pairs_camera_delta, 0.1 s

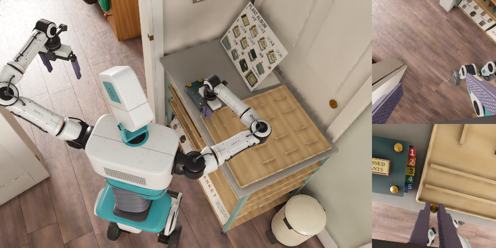R 107 -44 1679, -4 53 85, 51 74 -44, 15. L -547 -232 1478, -4 52 85, 97 24 -10, 128. Base. Camera 1476, 4 -52 -85

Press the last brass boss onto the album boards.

R: position x=-26 y=-42 z=+23 rotation rx=+0.6 ry=-0.1 rz=+0.7 grip=-15 | L: rotation rx=-0.1 ry=+0.1 rz=+0.0 | base forward=+0 left=+0 turn_left=+0.0
